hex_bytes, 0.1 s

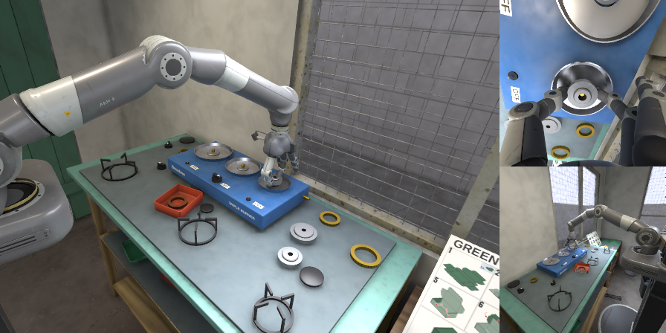R 116 539 911, 1 100 1, 56 -1 83, 49, tips 0 -38 176, 30 101 174, 0 34 178, -30 108 170. Base. Camera 1515, 2 48 88, 100 -5 0

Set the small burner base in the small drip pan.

800800800800800800A598007EA800800800800800816801800800800800800800
